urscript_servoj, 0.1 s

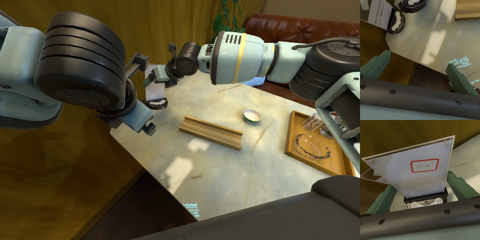R joints 134 24 -102 82 83 -36 -134, 699 -8 167, 54 53 -65, 45 -84 -30, 98. L joints 139 24 -85 122 80 -98 49, 466 62 209, 47 4 -88, -64 -67 -37, 110. Torso joints 295. Base. Head -12 49. Camera 224 -16 453, 65 -13 -75, -20 -98 0
servoj([2.3337, 0.4104, -1.7876, 1.4349, 1.4506, -0.6215, -2.3423]) # right
rq_move(28) # right
servoj([2.4223, 0.4243, -1.4817, 2.1301, 1.3949, -1.7120, 0.8546]) # left
rq_move(0) # left
set_torso([0.295])
set_base([0.000, 0.000, 0.0000])
set_head([-0.2010, 0.8491])

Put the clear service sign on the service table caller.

servoj([2.3298, 0.4002, -1.8131, 1.4133, 1.3750, -0.5609, -2.4068]) # right
rq_move(51) # right
servoj([2.4242, 0.4240, -1.4804, 2.1302, 1.3966, -1.7132, 0.8549]) # left
